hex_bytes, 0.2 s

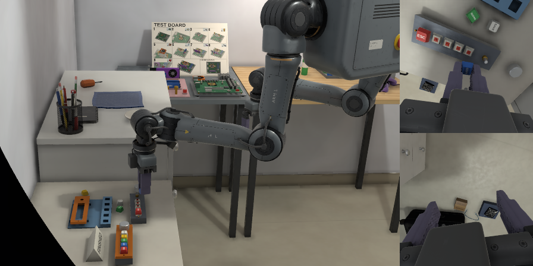R 243 768 1941, 0 100 0, 85 0 52, 94. L -137 778 1466, 0 100 0, -35 0 94, 17. Base. Camera 1641, 1 37 93, 100 -4 0

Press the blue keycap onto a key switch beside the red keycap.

80080080080080080000087675A7F381780C35EFFF800800800
